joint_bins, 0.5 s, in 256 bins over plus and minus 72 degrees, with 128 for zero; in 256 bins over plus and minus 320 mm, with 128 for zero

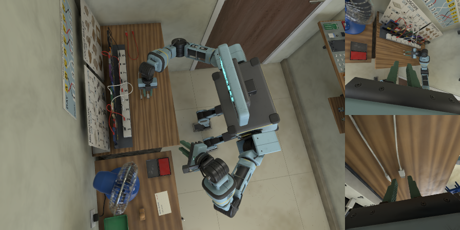R joints 86 43 -45 97 80 -96 -41, 545 -224 41, 3 34 -94, -100 10 0, 28. L joints 128 45 -39 101 106 -97 -121, 477 186 429, 36 -63 -69, -25 -78 58, 22. Torso joints 355. Base. Camera 669 304 1436, -17 -25 -95, -97 22 11

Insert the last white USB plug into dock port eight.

125 128 124 128 121 129 127 65 128 128 128 128 128 128 128 51 128 128 128 128
